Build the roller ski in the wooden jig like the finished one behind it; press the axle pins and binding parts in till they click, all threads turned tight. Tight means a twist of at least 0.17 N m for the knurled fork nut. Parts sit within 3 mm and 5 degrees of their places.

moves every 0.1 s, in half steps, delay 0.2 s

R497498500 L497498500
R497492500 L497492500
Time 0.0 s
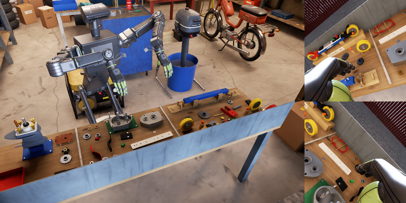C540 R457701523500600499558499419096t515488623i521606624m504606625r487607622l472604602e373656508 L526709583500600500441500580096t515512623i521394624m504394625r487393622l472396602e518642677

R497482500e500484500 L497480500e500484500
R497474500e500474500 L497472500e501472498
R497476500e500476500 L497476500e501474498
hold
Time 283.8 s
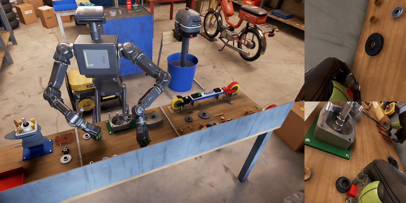C540 R416772482500600499600500501011t515527625i515564626m507543574r490540566l479539560e340722533 L499762461543590493516500599006t518469607i518439608m506456567r490458560l479460554e524700550

Rt501512496i502487495m500500498r500500498l500500498
Rt502520493i503480492m500500497r500500497l501500497
Rt502523492i504480492
Ri504479492m500500497r500500497l501501497
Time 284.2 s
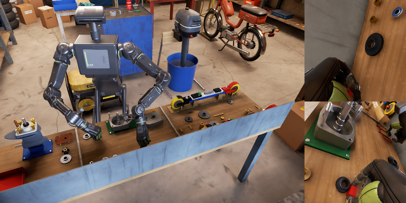C540 R416772482500600499600500500009t515528624i516561625m507543574r490540565l479539559e340722533 L499762461543590493516500599006t518469607i518439608m506456567r490458560l479460554e524700550

R499498502m500500497r500500497
Rt502521493m500500497l500500498
Rt503521493m500500497r500500497l500500498
hold
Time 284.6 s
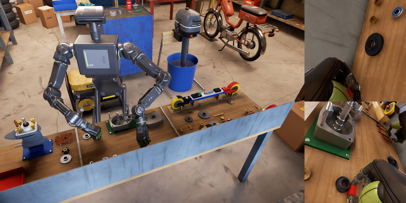C540 R416772482500600499600500500008t514530624i518561626m507543570r490540562l479540556e340722533 L499762461543590493516500599006t518469607i518439608m506456567r490458560l479460554e524700550

Rt505521493m500500497r500500497l500501498
hold
Rm500500497r500501498l500501498
hold
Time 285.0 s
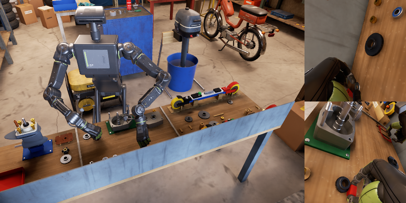C540 R416772482500600499600500500008t515530624i518561626m507543566r491540558l479541553e340722533 L499762461543590493516500599006t518469607i518439608m506456567r490458560l479460554e524700550

R498488503 L499482502
R498470503t505521493m500501498r499501499l500501499 L499458502
R498446503 L498440503
R499424502 L498440503
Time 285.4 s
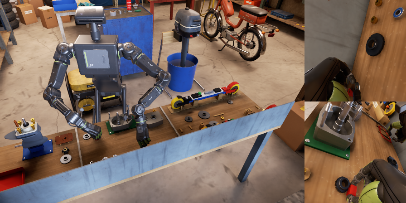C540 R416769482500600499600500500008t515529624i518561626m507544564r490541557l479541552e339722532 L499758460543590493516500599006t518469607i518439608m506456567r490458560l479460554e525698550

R499410502m500501500r500501499 L498456503
R499402502 L499478502
R497400500
R498400499
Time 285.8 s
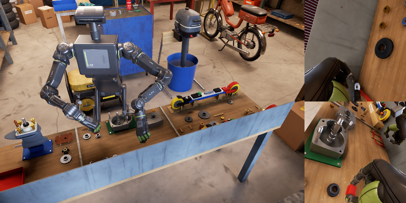C540 R416751482500600499600500500009t517529624i518561626m507545563r490542556l478542551e337716528 L498750461543590493516500599006t518469607i518439608m506456567r490458560l479460554e527695550

R499412502
R500428503
R499452502
R498476503
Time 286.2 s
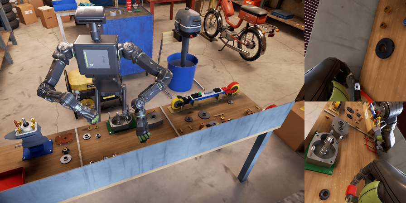C540 R416733482500600499600500500009t517529624i518561626m507545563r490542556l478542551e337708524 L499750461543590493516500599006t518469607i518439608m506456567r490458560l479460554e527695550

hold
hold
L498498503500502500500
hold
L499498502
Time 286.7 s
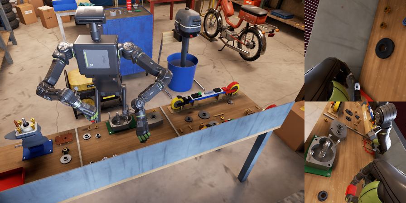C540 R416730482500600499600500500009t517529624i518561626m507545563r490542556l478542551e337707523 L499750461543590493516500599006t518469607i518439608m506456567r490458560l479460554e527695550

hold
hold
R496500502
hold
hold
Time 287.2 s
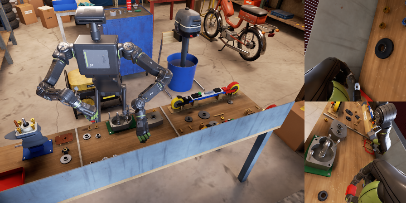C540 R416730482500600499600500500009t517529624i518561626m507545563r490542556l478542551e337707523 L499750461543590493517500599006t518469607i518439608m506456567r490458560l479460554e527695550

Rt504521493r500501500
hold
hold
B499502500
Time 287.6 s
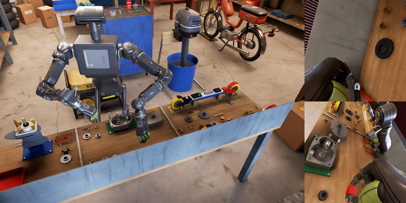C540 R416730482500600499600500500009t519529624i518561626m507545563r490543556l478542551e337707523 L499750461543590493517500599006t518469607i518439608m506456567r490458560l479460554e527695550

B497507502
B495514504
B493520506
B491525507
